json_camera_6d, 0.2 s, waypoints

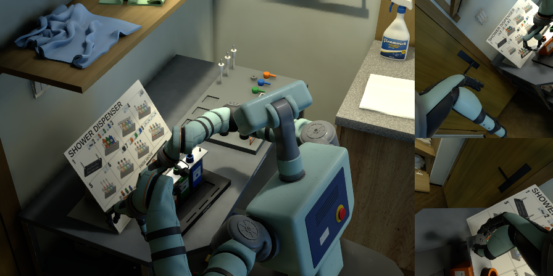R -160 160 1767, 3 79 62, -100 8 -5, 19, tips 13 24 104, 20 54 105, 5 56 105. L -177 211 1389, 2 79 61, 84 32 -45, 81, tips 13 10 103, 18 -89 104, 3 -90 105. Base. Camera 1329, -2 -79 -61
{"right": {"position": [-0.160, 0.160, 1.767], "rotation": [0.089, 0.611, -0.786, -0.996, 0.075, -0.054], "gripper": 0.019, "thumb": [0.013, 0.024, 0.104], "index": [0.020, 0.054, 0.105], "middle": [0.005, 0.056, 0.105]}, "left": {"position": [-0.177, 0.211, 1.389], "rotation": [0.548, -0.524, 0.652, 0.836, 0.320, -0.445], "gripper": 0.081, "thumb": [0.013, 0.010, 0.103], "index": [0.018, -0.089, 0.104], "middle": [0.003, -0.090, 0.105]}, "base": [0.000, 0.000, 0.000]}

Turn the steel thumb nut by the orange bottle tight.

{"right": {"position": [-0.160, 0.160, 1.768], "rotation": [0.080, 0.611, -0.788, -0.997, 0.067, -0.049], "gripper": 0.003, "thumb": [0.017, 0.056, 0.088], "index": [0.017, 0.038, 0.098], "middle": [0.004, 0.040, 0.097]}, "left": {"position": [-0.176, 0.210, 1.389], "rotation": [0.548, -0.523, 0.653, 0.836, 0.321, -0.445], "gripper": 0.081, "thumb": [0.013, 0.010, 0.103], "index": [0.018, -0.089, 0.104], "middle": [0.003, -0.090, 0.105]}, "base": [0.000, 0.000, 0.000]}
